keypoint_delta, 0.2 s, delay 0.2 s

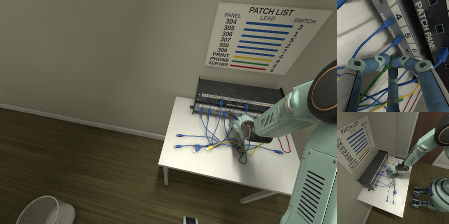R 369 645 448, 15 70 70, 92 -36 16, 5, tips 0 -14 146, 4 2 141, -12 8 146. Base. Camera 758, 0 79 62, 100 0 0

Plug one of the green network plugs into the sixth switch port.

R537535519508485513497488510t500513493i492496495m518489489 B500500500
